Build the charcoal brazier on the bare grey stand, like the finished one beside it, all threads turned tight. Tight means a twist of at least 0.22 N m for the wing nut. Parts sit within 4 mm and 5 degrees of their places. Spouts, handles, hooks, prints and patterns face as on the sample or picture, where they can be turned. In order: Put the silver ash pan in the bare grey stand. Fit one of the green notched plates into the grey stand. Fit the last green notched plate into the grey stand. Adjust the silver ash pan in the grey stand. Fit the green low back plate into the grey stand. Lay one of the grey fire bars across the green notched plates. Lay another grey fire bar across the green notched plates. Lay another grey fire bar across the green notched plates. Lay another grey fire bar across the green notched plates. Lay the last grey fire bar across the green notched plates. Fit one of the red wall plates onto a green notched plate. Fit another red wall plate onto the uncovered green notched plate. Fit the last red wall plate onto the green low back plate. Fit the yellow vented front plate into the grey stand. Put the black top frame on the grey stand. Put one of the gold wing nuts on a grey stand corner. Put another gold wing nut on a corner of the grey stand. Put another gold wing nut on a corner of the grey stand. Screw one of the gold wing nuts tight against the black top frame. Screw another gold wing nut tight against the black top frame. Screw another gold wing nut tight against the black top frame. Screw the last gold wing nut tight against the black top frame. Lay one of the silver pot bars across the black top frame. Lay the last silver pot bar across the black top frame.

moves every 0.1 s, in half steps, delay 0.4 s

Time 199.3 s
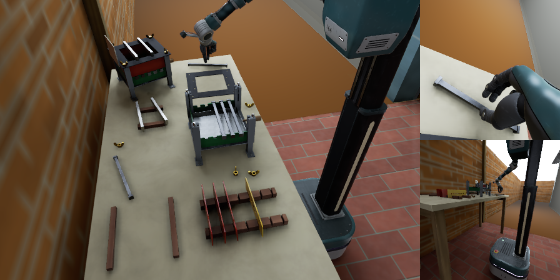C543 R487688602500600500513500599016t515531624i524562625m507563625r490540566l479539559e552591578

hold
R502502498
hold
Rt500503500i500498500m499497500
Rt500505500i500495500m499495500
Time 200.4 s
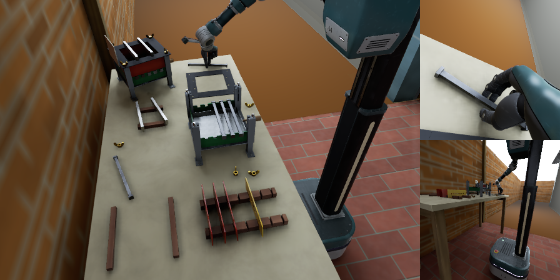C543 R488695601500600500513500599016t514530625i524562625m506561625r490540566l479539559e551595576

Rt501507499i500494500m500494500
Rt502512497i499496498m500497498r500500499
Rt502520493i498494496m499495496r500500497l500500497
Rt503526489i497492495m499493494
Rt503524491m499491495r500500497l501500497
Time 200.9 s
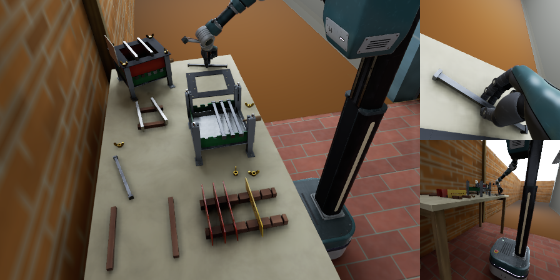C543 R488695601500600499512501599008t514533625i524556626m506556626r490540566l479539559e551595576

Ri498489496m499489495r500500497l501501498
Rl501501498
Rm500489495r500500497l500500498
Rl500500498
Rt502518494i498492497m500492496
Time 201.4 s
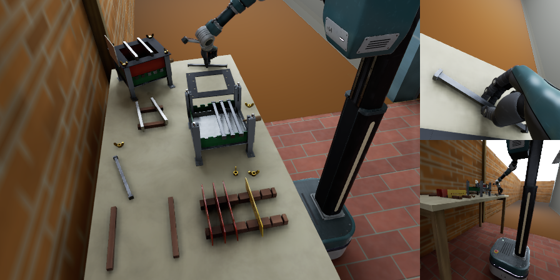C543 R488695601500600499512501599004t514535625i523555625m506555625r490540563l479539557e551595576

Rt501506498i499497499m499497499r500500501l501500500
Rt500499500i500501500m499500500l500500501
Rt500499500i500502500m499501500
Rt500499500i500502500m499502500l500500501
Rt500498500i500503500m499503500
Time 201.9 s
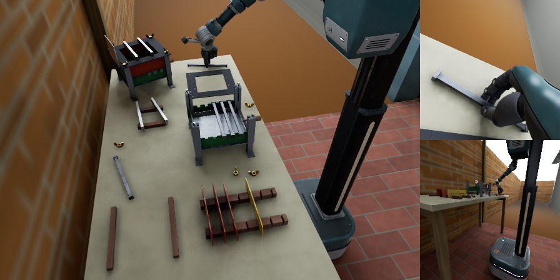C543 R488695601500600500513500599004t514535625i524554625m507555625r490540559l479540553e551595576

Rt500495500i500507500m500507500r500500501l501500501
Rt500492500i500511500m501510500r500500502l500500502
Rt501491500i500511500m501508500r500501504l500499504
Ri500509500m501505500
Rt501494500m501503500r500500502l500500502
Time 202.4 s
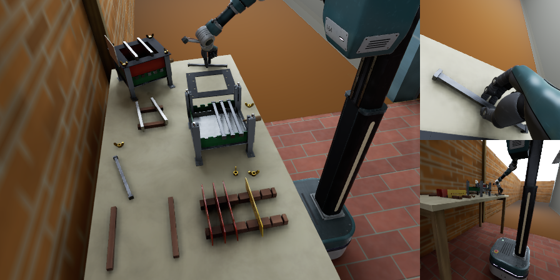C543 R488695601500600500513500599008t514533625i524556626m505557626r490540561l478540555e551595576

Rr500500502
Rt500499500i500501500l501500501
Rt500509499i500498500m500496499r499500500l501500500
Rt501517497i499494499m500493498r500500497l501500497
Rt502521494i499491498m499491497l501500497
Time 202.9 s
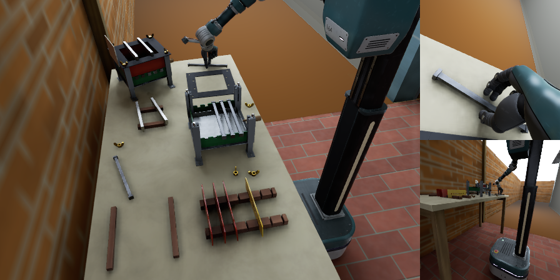C543 R488695601500600500513500599026t515526624i524568625m506566625r490540565l478539559e551595576

Ri499492498m499493498r500500497
Rt500506498i500496499r500500497l500500498
Rt499496502i501503501m500499500l500500498
R502496498t499494503i501504502m501501501r500500497l500500498
R502484498t499494502i501505502l500501498
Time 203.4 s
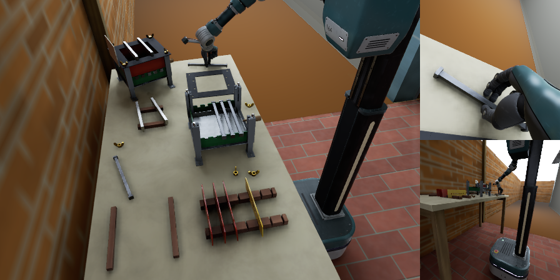C543 R488695601500600500513500599009t516539622i523564624m506561623r490540563l479539557e551595576

R502470498t500497501i500501501m500500501r500501499l500501499
R502464500t500494501i500500501m500504501r500500503l500499503
R502466498i500499500
R502478498
Rt500498500r500500502l500500502
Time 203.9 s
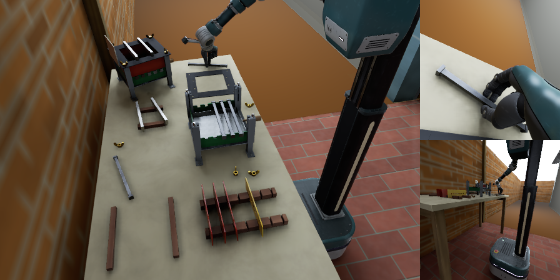C543 R488694601500600500513500599013t515535623i524565625m506561624r490540560l479540554e551594576

Rr500500502
Rr500500502l500500502
Rr500500502
hold
R504498498
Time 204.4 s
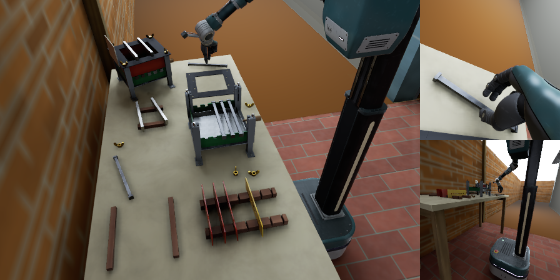C543 R488688601500600500513500599021t515529624i524565625m506565625r491540563l478539557e553591578

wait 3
R502512498500502500500
R502526498500506502500
R500532498
R502530498
R502516498
R504504498
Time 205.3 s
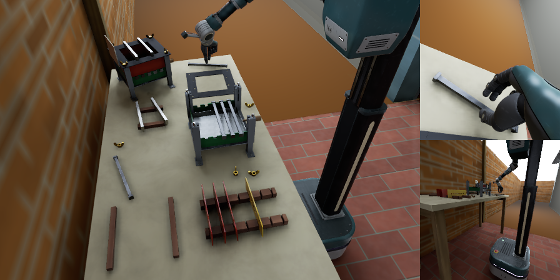C543 R489689601500600500513500599021t515528624i524565625m506565625r491540566l478539559e553592578

hold
Ri500501500
R502500498t500502500i500498500m500497500
Rt500505500i500496500m500495500
hold
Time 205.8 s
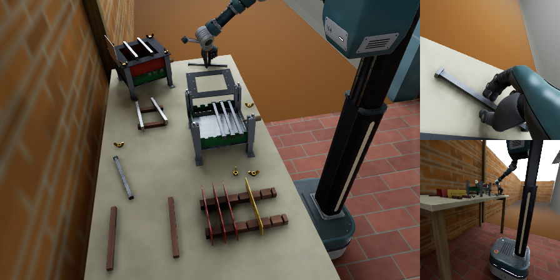C543 R488695601499600500515500599021t515528624i524565625m506565625r491540566l478539559e551595576

Rt500505500i500495500m500495500
Rt500505500i500495500m500495500
Rt500505500i500495500m499500500
Rt500506500i500495500m500502500
Rt500507500i500495500
Rt501505498i499498499m500498499
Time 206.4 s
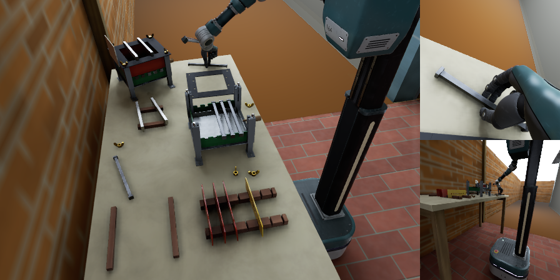C543 R488695601499600500515500599013t515532625i524560625m506560625r491540566l478539559e551595576

Rt501513496i498495498m500494498r500501498l501501499
Rt502519492i498491496m500491496r500500497l501501497
Rt503521492i498490496m500492497
Rt503521492i498489496m499492497r500500497l500500498
Rr500500497l500500498
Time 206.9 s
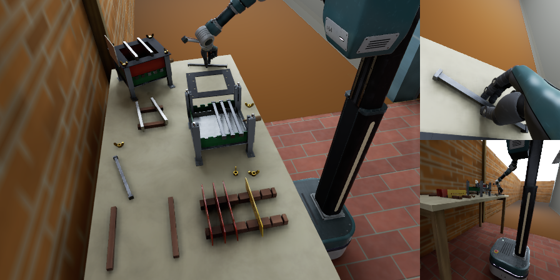C543 R488695601499600500515501599008t515534625i524556626m506559625r491540566l478539559e551595576

Rl500500498
Rr499500497l501501498
hold
R504498496r500501497l500501498
R505480490500498500500
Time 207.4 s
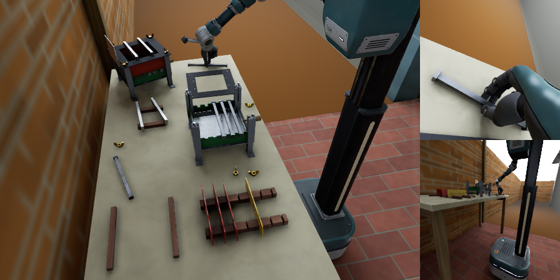C543 R488695601499600500515500599004t515536624i524555625m506556625r491540561l479540555e551595576

R504458478500492500500
R504446448502480500500m500492496r499501499l500501499
R505448418500470500500e519468518
R506452402500464500500e513472513
R506456398500462500500m499491496r500501499l500500499
R506458398500462500500
